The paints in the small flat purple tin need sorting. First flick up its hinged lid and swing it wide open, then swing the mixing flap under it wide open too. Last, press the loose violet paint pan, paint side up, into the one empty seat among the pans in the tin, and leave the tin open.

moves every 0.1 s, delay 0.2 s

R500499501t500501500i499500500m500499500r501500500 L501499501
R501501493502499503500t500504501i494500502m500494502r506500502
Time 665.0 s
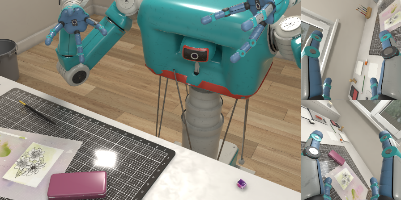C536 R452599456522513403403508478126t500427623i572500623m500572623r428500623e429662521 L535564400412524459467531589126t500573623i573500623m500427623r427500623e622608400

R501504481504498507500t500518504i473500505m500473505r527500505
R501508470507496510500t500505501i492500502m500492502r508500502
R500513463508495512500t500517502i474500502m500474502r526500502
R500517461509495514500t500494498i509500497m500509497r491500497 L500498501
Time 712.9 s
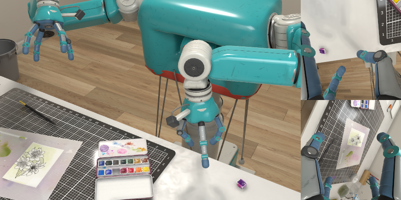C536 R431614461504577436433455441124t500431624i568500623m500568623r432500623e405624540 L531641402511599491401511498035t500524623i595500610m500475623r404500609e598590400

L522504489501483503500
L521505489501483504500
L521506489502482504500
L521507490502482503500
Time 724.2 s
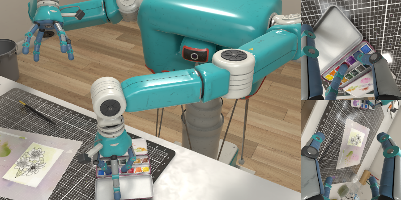C536 R431614461504577436433455441124t500431624i568500623m500568623r432500623e405624540 L478656395500600500401500487023t500518623i586500617m500481624r414500616e547604419

L501494501t500501500i507500494r492500494
Lr493500495
Li506500495
Lr498500498
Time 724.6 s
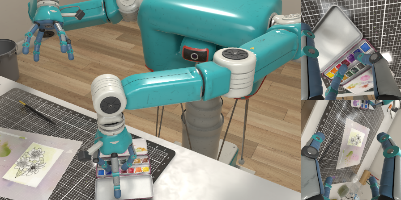C536 R431614461504577436433455441124t500431624i568500623m500568623r432500623e405624540 L478654395500600500401500487024t500518623i589500614m500481624r408500612e547603419

Li505500496r499500499
Lt500495500i505500496m500505500
L499498500m500506500
Lt500495500m500506500
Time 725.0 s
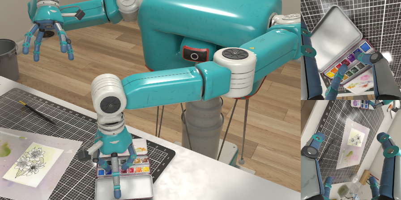C536 R431614461504577436433455441124t500431624i568500623m500568623r432500623e405624540 L478654395500600500401500487024t500519623i593500612m500481624r406500610e547603419

L499499501t500495500m500507499
L500501501t500495500m500507499
Lt500495500m500506500
L501501501t500495500m500506500
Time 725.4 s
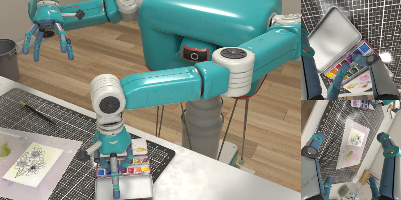C536 R431614461504577436433455441124t500431624i568500623m500568623r432500623e405624540 L478654395500600500401500487010t500512623i595500610m500488624r406500610e546603420

Lt500495500m500506500
Lm500504499
Lt500496497i499500500m500507496r499500499
Lt500495497i498500502m500508496r501500501
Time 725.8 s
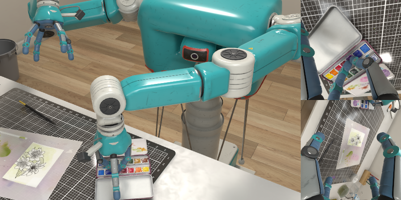C536 R431614461504577436433455441124t500431624i568500623m500568623r432500623e405624540 L478655395500600500401500487000t500506624i595500609m500494624r406500610e547603419

L500499500i497500502r502500502
L500501500i498500501r502500502
L500503501i499500501
L501504501i496500503r502500501
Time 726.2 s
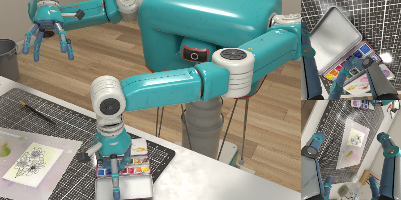C536 R431614461504577436433455441124t500431624i568500623m500568623r432500623e405624540 L478655395500600500401500487000t500506623i592500612m500496624r407500611e547603419

L501505501
L501506501i498500501m500506497r501500501
L500499500i498500501r504500503
Lr504500503
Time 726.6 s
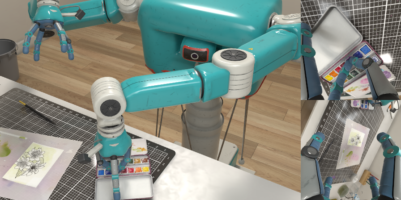C536 R431614461504577436433455441124t500431624i568500623m500568623r432500623e405624540 L478656395499600500401499487000t500506623i588500615m500496623r410500613e547604419

L500499501r501500501
Li499500501r501500500
L501499501r500500499
hold
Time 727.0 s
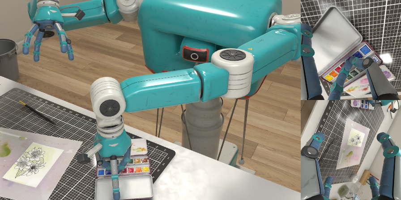C536 R431614461504577436433455441124t500431624i568500623m500568623r432500623e405624540 L478656395500600500401500487000t500506623i587500615m500496623r412500615e546604420

Lr501500501
L501500501r501500501
L500501501
L499501500500500501500
L497501500500500502500
L494501499500500504500
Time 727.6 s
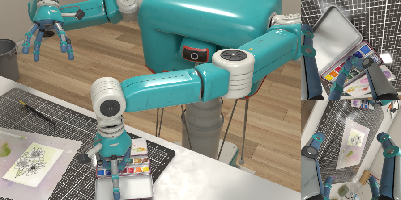C536 R431614461504577436433455441124t500431624i568500623m500568623r432500623e405624540 L478656395500600500401499487000t500506623i586500616m500496623r413500616e547604419

L491501498499500505500
L488501497499500507500
L485500497499500509500
L484500497500500510500
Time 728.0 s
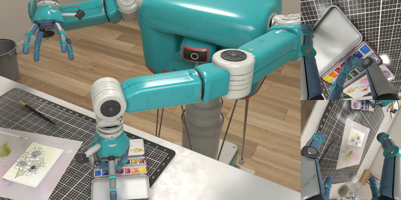C536 R431614461504577436433455441124t500431624i568500623m500568623r432500623e405624540 L475656394495600499401495487000t500506623i586500616m500497623r414500616e547604419

L483499496499500511500
L482498496499500511500
L482497496499500511500
L482497497499500511500
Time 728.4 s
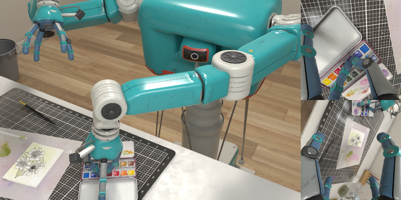C536 R431614461504577436433455441124t500431624i568500623m500568623r432500623e405624540 L468656393481598498403481487000t500506623i586500616m500497623r414500616e547605419

L483497496499500511500
L485498496499500510500t500496498m500506497
L487499497499500509500m500505497
L488500498500500507500
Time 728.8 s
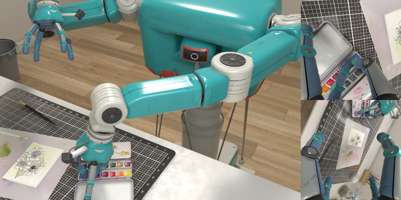C536 R431614461504577436433455441124t500431624i568500623m500568623r432500623e405624540 L460655390466594497407466488000t500506623i586500616m500496624r414500616e546607420

L490501499500500505500
L494501500500500504500
L497501499m500505497
Lt500497498
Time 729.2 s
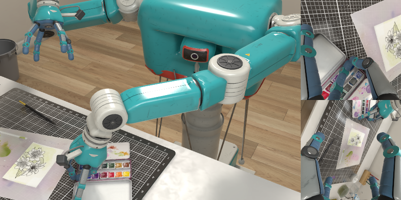C536 R431614461504577436433455441124t500431624i568500623m500568623r432500623e405624540 L455656389456590496411456488000t500506623i586500616m500496623r414500616e544609421

Lm500504497
hold
hold
Lm500503498
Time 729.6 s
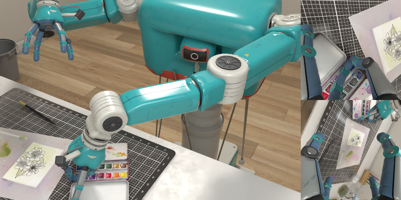C536 R431614461504577436433455441124t500431624i568500623m500568623r432500623e405624540 L454656389454589496412454488000t500506623i586500616m500497623r414500616e544609422

Lt500497498
L500497501
L500494501
L503490501
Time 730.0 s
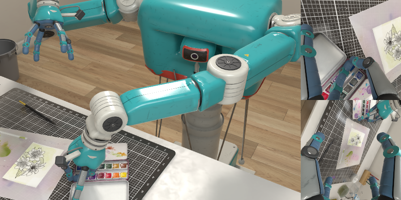C536 R431614461504577436433455441124t500431624i568500623m500568623r432500623e405624540 L454656389455589496412454488000t500506623i586500616m500497622r414500616e544609422

L511486502499500499500t500498498
L521484502499501497500
L530486504500501496500
L535489505500501496500
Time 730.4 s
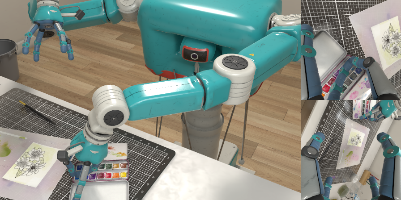C536 R431614461504577436433455441124t500431624i568500623m500568623r432500623e405624540 L456653389455589496411455488000t500506623i586500616m500496622r414500616e547607419

L538494505500502496500
L539498505500502496500
L538501506500502496500
L537504506500502496500
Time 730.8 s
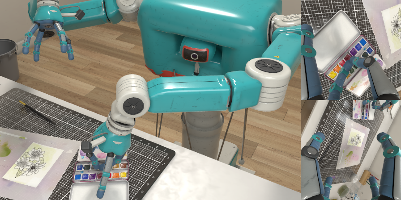C536 R431614461505577436433455441124t500431624i568500623m500568623r432500623e405624540 L472649391461592496409461491000t500506622i586500616m500496622r414500616e562604408

L536510505501502495500
L532514504501502495500
L523515504
L513513503500501498500
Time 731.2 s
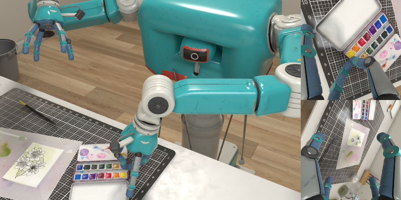C536 R431614461504577436433455441124t500431624i568500623m500568623r432500623e405624540 L487653394467594497406466493000t500506622i586500616m500496622r414500616e577603401

L503508501
L496503500
L491500500
L489499499
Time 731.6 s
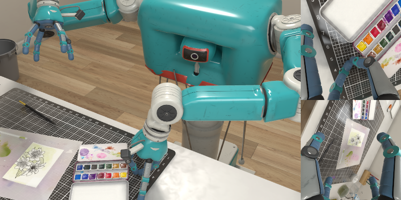C536 R431614461504577436433455441124t500431624i568500623m500568623r432500623e405624540 L492658394469595498405469494000t500506622i586500616m500496622r414500616e581606400

L487499498
L487498497
L486498498
L486498498
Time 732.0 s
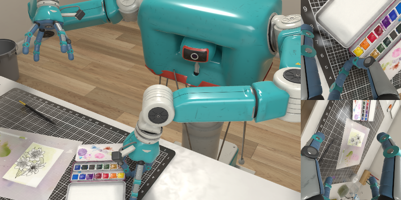C536 R431614461504577436433455441124t500431624i568500623m500568623r432500623e405624540 L487658393469595498405469494000t500506622i586500616m500496622r414500616e577606401

L487498498m500503498
L489498498
L492498499
L495499499
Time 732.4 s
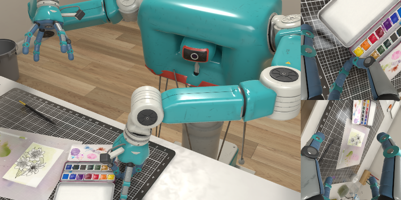C536 R431614461504577436433455441124t500431624i568500623m500568623r432500623e405624540 L481658392469595498405469494000t500506622i586500616m500496622r414500616e570607404

hold
hold
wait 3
L500499500
hold
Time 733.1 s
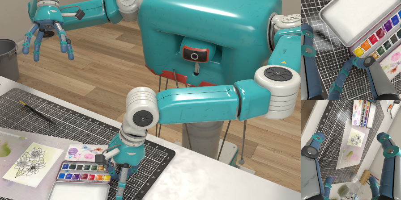C536 R431614461504577436433455441124t500431624i568500623m500568623r432500623e405624540 L479658391469595498405469494000t500506622i586500616m500496622r414500616e568607405

hold
L502494500
L503488500
L497484500500500502500
L489483501500500503500
L479485502499500505500
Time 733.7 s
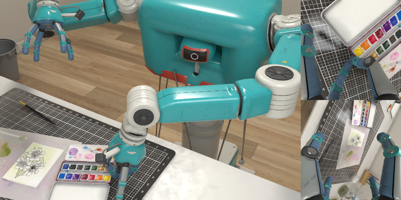C536 R431614461504577436433455441124t500431624i568500623m500568623r432500623e405624540 L480656391469595498405469494000t500506622i586500616m500496622r414500616e568606405

L472487502499500506500
L469492501500499507500
L469496501500499507500
L469502501499500507500
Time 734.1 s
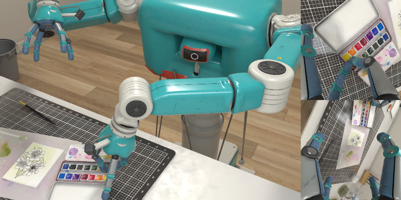C536 R431614461504577436433455441124t500431624i568500623m500568623r432500623e405624540 L471650391463593497407463494000t500506622i586500616m500496622r414500616e562604408

L471506501499500507500
L477510501500499506500
L485510501500499504500
L493506501
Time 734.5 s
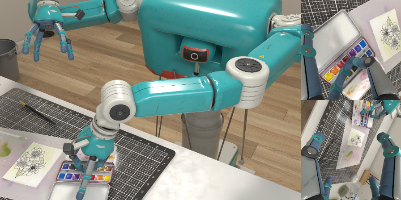C536 R431614461504577436433455441124t500431624i568500623m500568623r432500623e405624540 L458651391454589497412454494000t500506622i586500616m500496622r414500616e552607415

hold
hold
hold
L501500500
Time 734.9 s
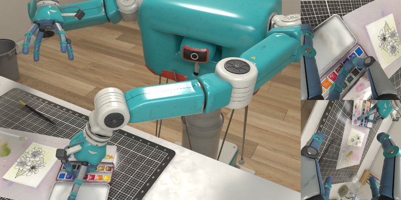C536 R431614461504577436433455441124t500431624i568500623m500568623r432500623e405624540 L454654391451587496413451493000t500506622i586500616m500496622r414500616e548609418

L501502500
L500503501
L500504501
L501504501
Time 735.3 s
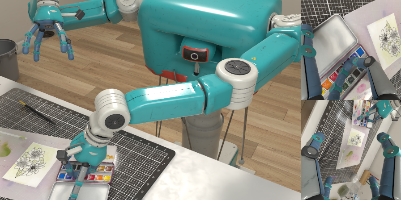C536 R431614461504577436433455441124t500431624i568500623m500568623r432500623e405624540 L454655391451587496413451493000t500506622i586500616m500496622r414500616e549610417

Lt500498499
L500498500
hold
Lm500501499
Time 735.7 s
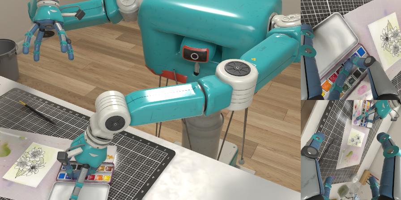C536 R431614461504577436433455441124t500431624i568500623m500568623r432500623e405624540 L454656391451587496413450493000t500507622i586500616m500498621r414500616e549610417

Lt500498499
hold
Lm500502499
L501499501
L501500501t500500501i510500492m500497502r490500492
hold
L502500500m500497502
